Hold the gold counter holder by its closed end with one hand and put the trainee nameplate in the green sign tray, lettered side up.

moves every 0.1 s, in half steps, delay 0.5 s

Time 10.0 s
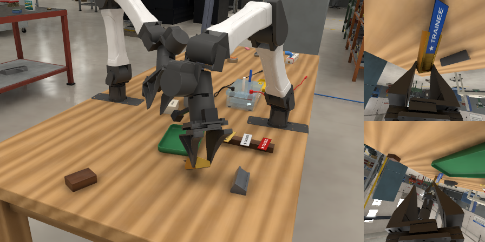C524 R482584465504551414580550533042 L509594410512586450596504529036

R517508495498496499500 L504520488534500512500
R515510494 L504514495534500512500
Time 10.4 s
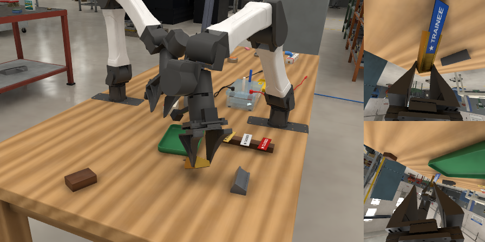C524 R485586464506550414579551534042 L509596409510589456596504529036

R515508494498496499500 L495456565515484510500
R515508494 L494458579510480510500
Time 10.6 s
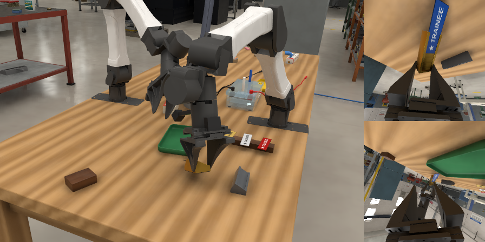C524 R487586463507550413579550535042 L510598408507593463596504529036

R515508494498496499500 L492466585507480511500
R517508495 L490478587505480509500
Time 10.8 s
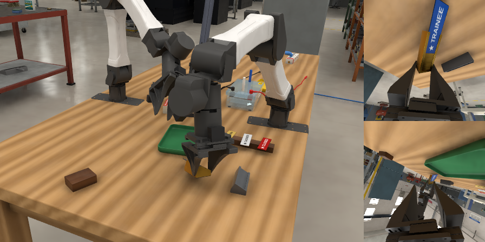C524 R488588463508549413579550536042 L510599407503597476595505530036

R517508495497496500500 L493492571504484508500
R514508496 L494500549502488507500
